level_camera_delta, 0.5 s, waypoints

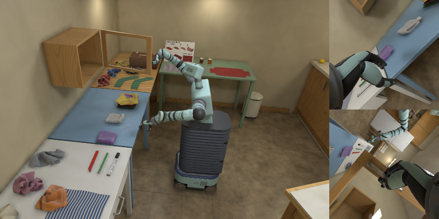R -104 771 1984, -91 17 -38, 39 0 -92, 0, tips 12 43 101, 18 43 104, 4 33 99. L -100 1106 1436, -21 98 3, 97 21 -13, 42, tips 13 -12 105, 18 -67 105, 4 -67 105. Base. Camera 1227, 3 54 84, 100 -5 0

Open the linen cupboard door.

R513499561500491500501t506524483i498480488m501498499 L501500500500500500501t500500500i500500500m500499500 B500500500
